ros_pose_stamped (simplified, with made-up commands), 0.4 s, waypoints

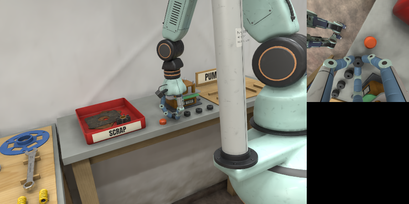R 302 138 18, -2 0 -100, 100 -1 -2, 19, tips 0 -17 147, 16 9 147, -15 9 147. Base. Camera -411 515 408, 86 -35 -38, -41 -91 -9
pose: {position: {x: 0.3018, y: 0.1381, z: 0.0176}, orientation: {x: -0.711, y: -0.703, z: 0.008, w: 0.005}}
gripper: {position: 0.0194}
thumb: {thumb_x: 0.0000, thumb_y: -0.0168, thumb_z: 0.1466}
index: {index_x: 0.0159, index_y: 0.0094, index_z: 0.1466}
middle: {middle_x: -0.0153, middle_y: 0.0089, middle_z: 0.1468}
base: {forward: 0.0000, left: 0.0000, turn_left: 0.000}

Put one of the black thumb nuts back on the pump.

pose: {position: {x: 0.3055, y: 0.1372, z: 0.0885}, orientation: {x: -0.687, y: -0.726, z: 0.006, w: 0.004}}
gripper: {position: 0.0042}
thumb: {thumb_x: 0.0000, thumb_y: -0.0025, thumb_z: 0.1401}
index: {index_x: -0.0007, index_y: -0.0003, index_z: 0.1371}
middle: {middle_x: 0.0021, middle_y: -0.0019, middle_z: 0.1363}
base: {forward: 0.0000, left: -0.0001, turn_left: 0.000}
